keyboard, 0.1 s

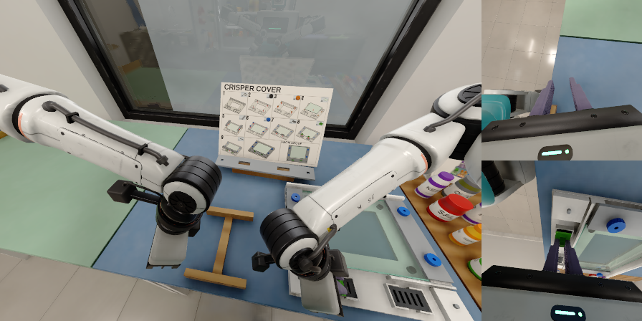R 215 443 60, 58 81 -9, 16 0 99, 13. L -189 400 115, -49 87 -6, -12 0 99, 38. Base. Camera 494, 0 71 71, 100 0 0

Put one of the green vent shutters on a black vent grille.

R> a1 k1 x13
